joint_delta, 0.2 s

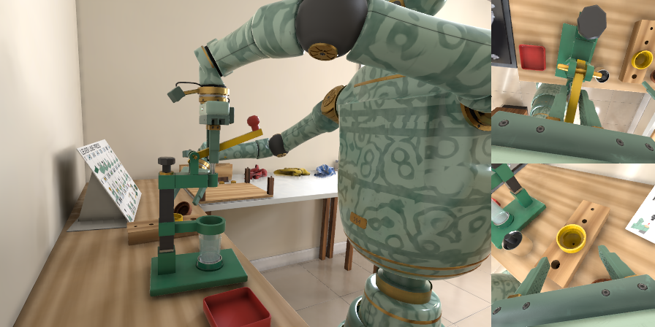R joints 35 58 -29 78 121 -68 -44, 550 -377 877, 44 59 -68, 81 -59 1, 84. L joints 112 -6 -99 66 141 -105 108, 490 -79 1061, 0 1 -100, 7 -100 -1, 21. Torso joints 324. Base. Camera 561 528 1141, -23 -96 -15, -97 23 3

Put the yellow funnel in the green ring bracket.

R478493520500524513463500 L501500500500501499500479 B500500500
